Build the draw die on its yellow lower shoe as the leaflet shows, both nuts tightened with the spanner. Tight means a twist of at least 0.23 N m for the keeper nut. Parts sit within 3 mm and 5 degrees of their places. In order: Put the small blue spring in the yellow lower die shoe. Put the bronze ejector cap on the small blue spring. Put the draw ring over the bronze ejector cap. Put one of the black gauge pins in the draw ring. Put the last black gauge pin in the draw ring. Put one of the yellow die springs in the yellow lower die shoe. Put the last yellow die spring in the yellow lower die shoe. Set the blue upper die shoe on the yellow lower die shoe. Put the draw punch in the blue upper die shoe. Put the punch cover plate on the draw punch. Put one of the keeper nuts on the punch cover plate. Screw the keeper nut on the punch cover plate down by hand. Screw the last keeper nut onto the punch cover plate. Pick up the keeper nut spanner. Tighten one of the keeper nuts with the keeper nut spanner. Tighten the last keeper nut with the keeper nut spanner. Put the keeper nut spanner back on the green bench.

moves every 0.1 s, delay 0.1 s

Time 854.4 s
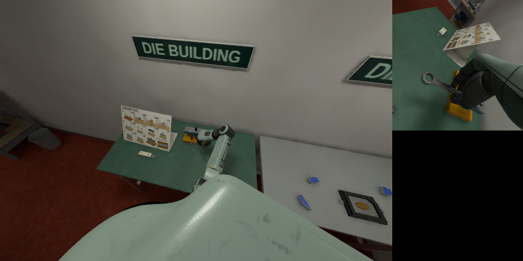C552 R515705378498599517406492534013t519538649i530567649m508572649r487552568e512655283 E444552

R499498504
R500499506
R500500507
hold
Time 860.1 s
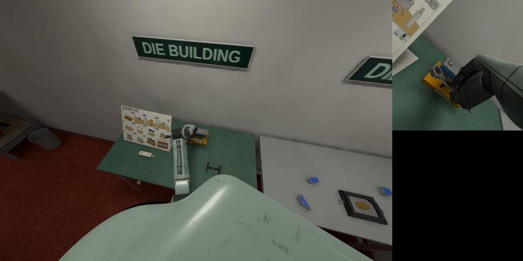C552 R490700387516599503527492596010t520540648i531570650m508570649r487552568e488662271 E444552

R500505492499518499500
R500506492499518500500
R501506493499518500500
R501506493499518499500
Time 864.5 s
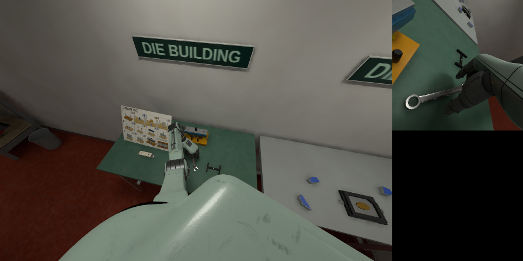C552 R494725364496599484588496453056t519505652i525613652m507548600r487549577e481644303 E444552

Rm501503494
Ri499503499m500501498
hold
Rt500499500
hold
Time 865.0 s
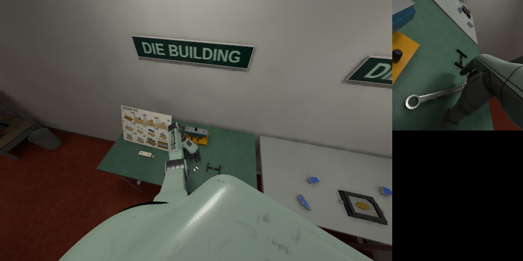C552 R494725364496599484588496453082t519487647i520625648m508552590r487548580e481644303 E444552

R500500500500498500500t500508501i500492501
R500500499501495499500t500512501i500488501
R500501499502491498500t500513501i499487501
R500502498502486497500i499489500
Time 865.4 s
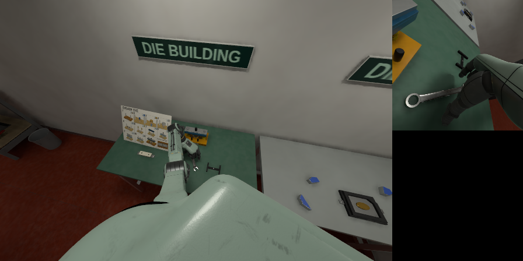C552 R494725364498599485592495460066t519498650i520613650m508552590r487548580e480646299 E444552

R500502497503483497500t500505499i500490500
R500503497503483498500t500503498i500490496
R501503497503483498500t500506499i501490490
R501503498504483498500t500508499i501490485
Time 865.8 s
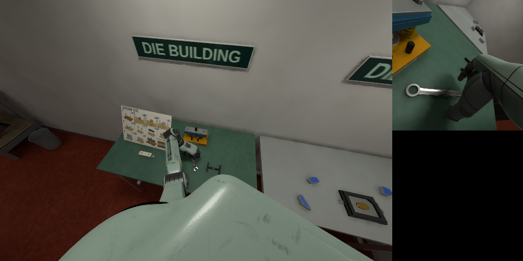C552 R495726363505599489599493485051t519505649i519598645m508552590r487548580e480654288 E444552

R501503497504483498500t500509496i502491485
R500503497504483498500t501510489i502491491
R501504497504484498500t502511482i502491496
R501504497504484499500t502509484i501491499
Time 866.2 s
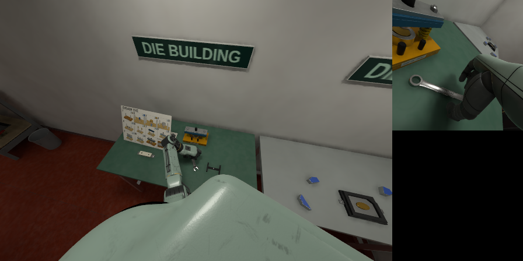C552 R495727362509599496599491508034t521517641i522588631m508552590r487548580e481659278 E444552

R501505498504485499500t501509491i501495500
R501505498503489499500t500509497i500497500
R501504499502493500500t500509499
Rt500496502i500498499r500500499
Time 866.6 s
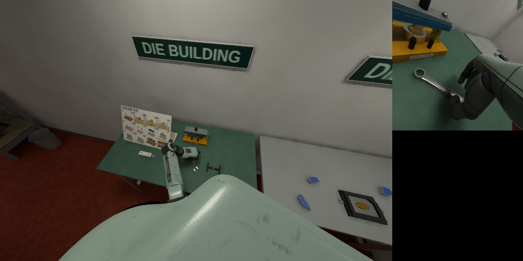C552 R496729362511599503596489528017t522530629i523580631m508552590r487548580e484664266 E444552

Rt501499499i501494498m500500497r500500497
Rt501500500i500499500m500501500r500500499
Rt501505499i500501501m500500501r500500501
R500500499t500505500
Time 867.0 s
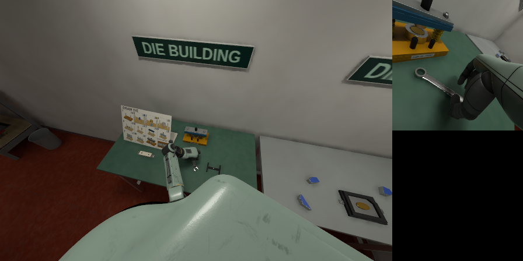C552 R496729362511599503595489528016t523530629i523579630m508552589r487548579e484664265 E444552

Rt500503499i500498499m500500499r500501500
R500502500t500501500i500501500m500501500r500500501
R500506500i500501500r500500501
R500508500m500500501r500500501
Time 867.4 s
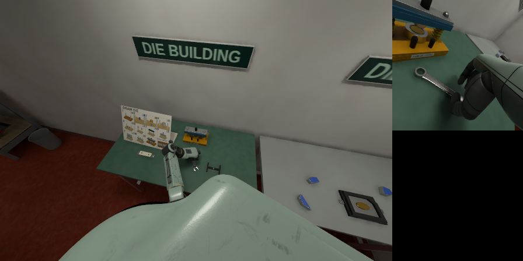C552 R496731362511599503595489528014t523533629i523579630m508553589r487548580e484664265 E444552

R500509500
R500508500
R500508500t500501500
R500508500
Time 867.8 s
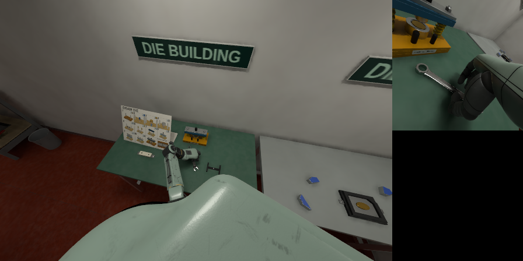C552 R496734362511599503595489528014t523533629i523580630m508553590r487549580e484664266 E444552

R500509500
R500507500
hold
hold
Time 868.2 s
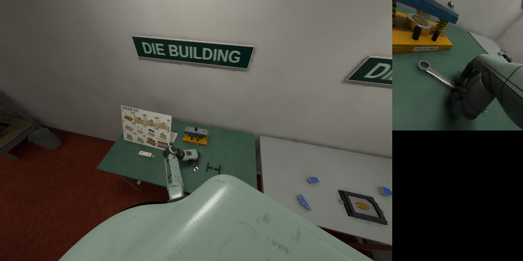C552 R496737362510599503595489528013t522534628i523580630m508553590r487549580e484663267 E444552

Rt500500501i500498500
Rt500504500i500495500
hold
Ri500495500
Rt500502501i501495500
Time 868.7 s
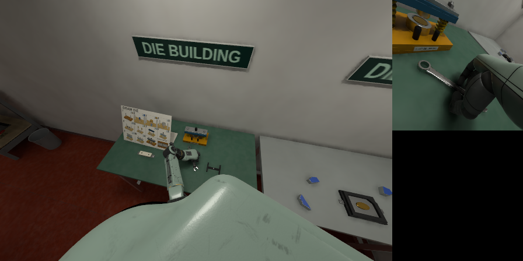C552 R496737362510599503595489528007t522537628i524575630m508552590r487549580e484663267 E444552

Ri501495500
Rt500501501i501495500
Rt500502501i500501500
Rt500499500i500498499m500500499r500500499
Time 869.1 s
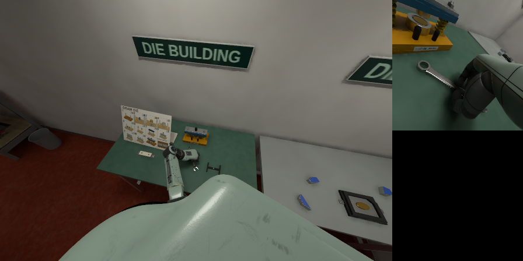C552 R496737362510599503595489528004t522539629i524571631m508552590r487549580e484663267 E444552

R500503500t500501499i500497498m500500496r500500496
hold
Rt501502500i501496499m500500496r500500496
Rm500500496r500500497
Rm500500496r500500497
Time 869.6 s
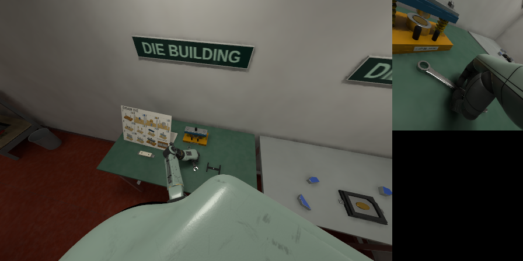C552 R496737362510599503595489528003t522539628i524571630m508553585r487549576e484663267 E444552

Rm500500496r500500497
Rm500500496r500501497
hold
R500502499m500501497r500501497
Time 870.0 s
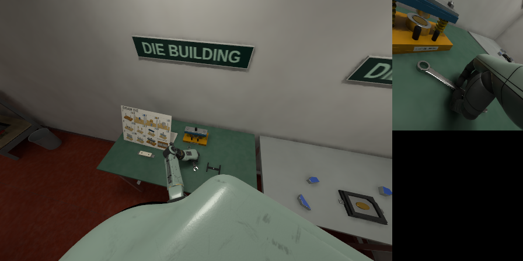C552 R496737362510599503595489528003t522539628i525570631m508553580r487549572e484663267 E444552

R500499499
R500495499
R499494499500501500500t500504499i500496499r500501499
R499494499500503500500
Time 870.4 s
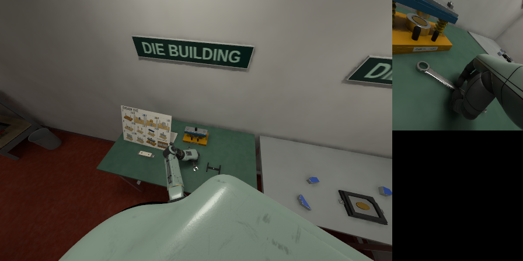C552 R496736361510599503595489528004t523539629i525570631m508554577r487550569e484664266 E444552

R498496499500506500500
R498498499500509500500
R498499499500511500500i501495497
R497500499500512500500
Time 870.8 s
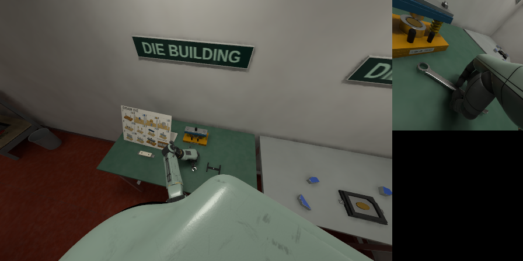C552 R495734361511599502598489519003t523539629i524570632m508554577r487551569e483663269 E444552

R497499499500512500500
R498499498499512500500
R498499498499512500500
R498499499500512500500
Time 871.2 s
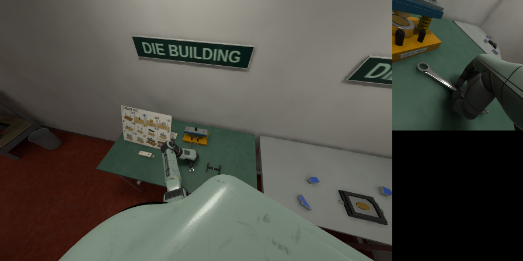C552 R494734360511599500599489498003t523539629i524570631m508554577r487551569e480659277 E444552

R498500498500513500500
R498500498500513500500
R498499498499512500500
R498499498499511500500
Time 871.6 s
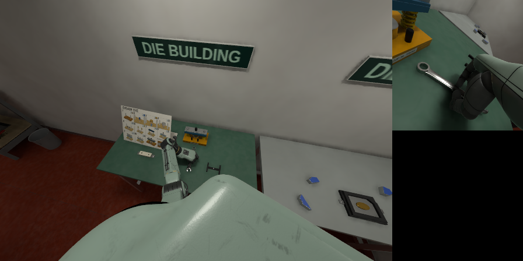C552 R493735359511599498597489479003t523539629i524570631m508554577r487551569e479656284 E444552

R498499499500511500500
R498500499500511500500
R498501499500508500500
R499502499500505500500
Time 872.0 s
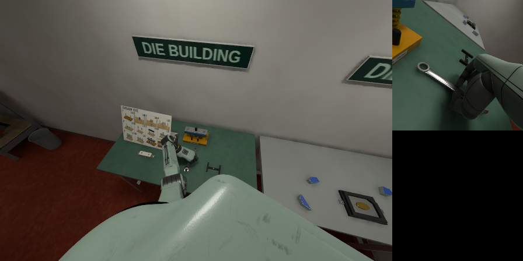C552 R492735359511599496592489463003t523539629i524570631m508554577r487551569e477652290 E444552

R499504498
R499506499
R500504500
hold
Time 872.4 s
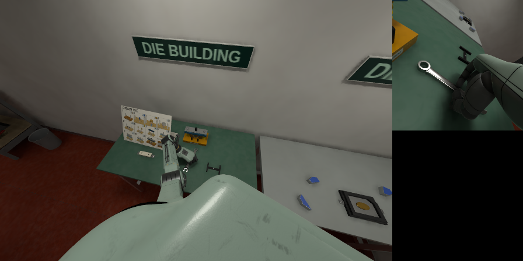C552 R492736358511599496591489460004t523539628i524570631m508554577r487551569e477651292 E444552

R500502500499500501500
hold
hold
R500500500
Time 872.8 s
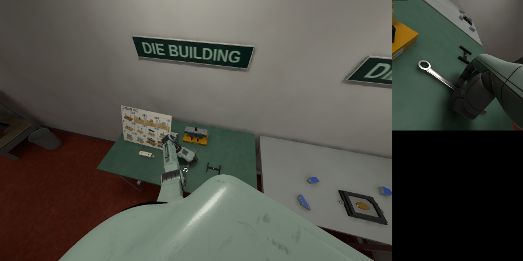C552 R492736358510599496591489460004t523539629i524570631m508554577r487551569e477651292 E444552

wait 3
R500499500
hold
R500500500
hold
Ri501496498
Rt500502499i501498499
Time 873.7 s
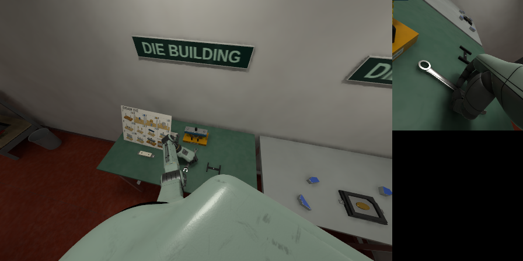C552 R492736358510599495591489460004t523539629i524570631m508554577r487551569e477651292 E444552

Rt500499500i499500500
Ri500501500
Rt500499500
Rt500498500i500502500
Rt500498500i499502500
Rt500495500i499506500m500500502r500499502
Rt500494500i499508499m500499506r500498506
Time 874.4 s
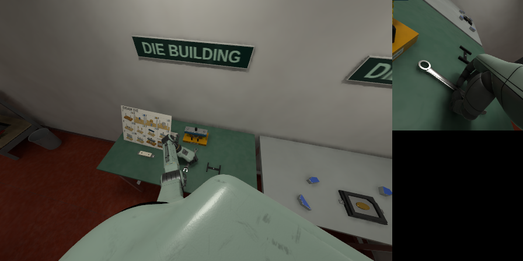C552 R492736358510599495591489460007t522536629i524572631m508554577r487551569e477651292 E444552

Rt500497500m500500507r500499506
Rm500500507r500499507
R500494500i500501500m500500506r500499505
R500485500i500501500r500499504
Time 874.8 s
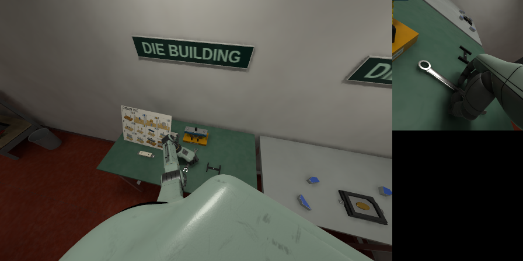C552 R492736358510599495591489460014t522533629i523580630m508553586r487549577e477651291 E444552

R501479499501496500500t500496500i500504500m500499503
R503476498501491500500t500492501i499507500
R504474497500488501500t499489502i498510502m500500501
R505472497500485502500
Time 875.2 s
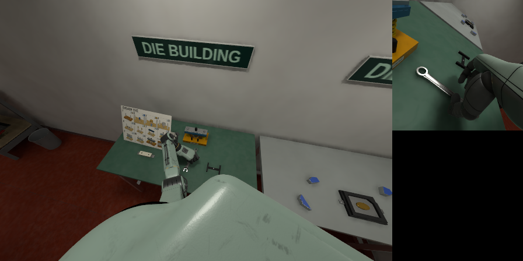C552 R492726358510600497594490469022t522527629i523585630m508552589r487548579e480657282 E444552

R506472496500484501500t499496501
R506473496500483501500i500501500
R505474496500482502500
R506474496500483502500
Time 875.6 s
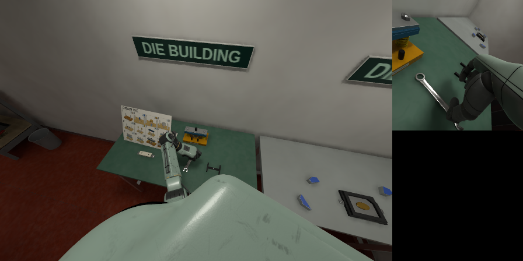C552 R494715357507600499599493490031t521522631i521591632m508553590r487548579e482661273 E444552

R506474497500483501500
R506475497500483501500
R506476496500483501500
R506476496500482501500
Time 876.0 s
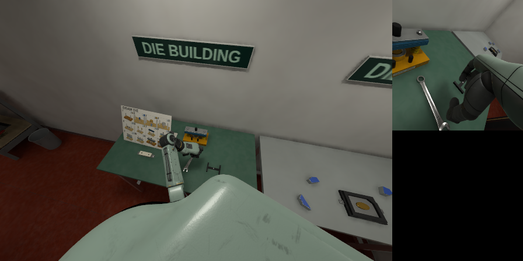C552 R497702355504600501598496519031t521522631i522591632m508553590r487548579e486665262 E444552

R506476497499483502500
R506478497499484502500
R505482497499484501500
R504488498500487501500
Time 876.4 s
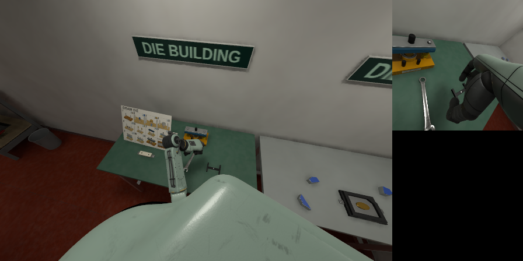C552 R500692354501600500590499544031t521522631i522591632m508553590r487548579e489666257 E444552

R503493499500492501500
hold
R500499500500499500500
hold
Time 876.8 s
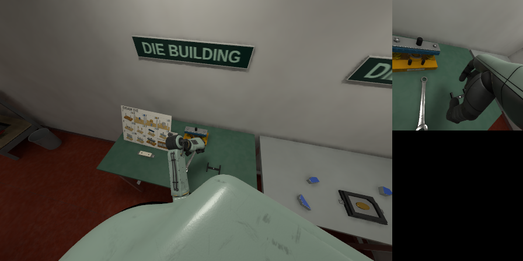C552 R501689353500600500584500554031t521522631i522591632m508553590r487548579e489666255 E444552

hold
R500500500
hold
hold
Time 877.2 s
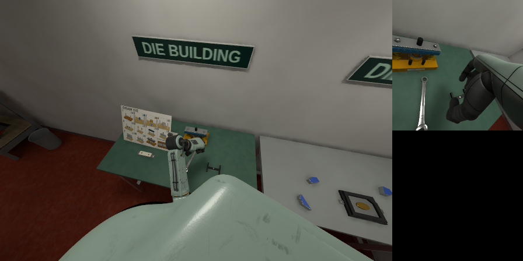C552 R501689353500600500584500554031t521522631i522591632m508553590r487548579e489666255 E444552

hold
hold
hold
R500500500
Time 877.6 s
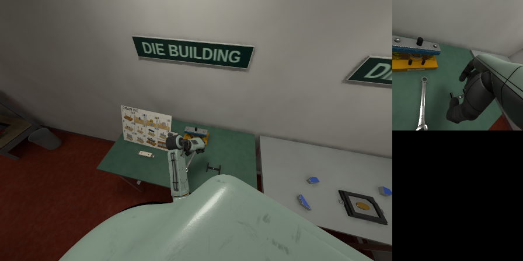C552 R501689353500600500584500554031t521522631i522591632m508553590r487548579e489666255 E444552

done
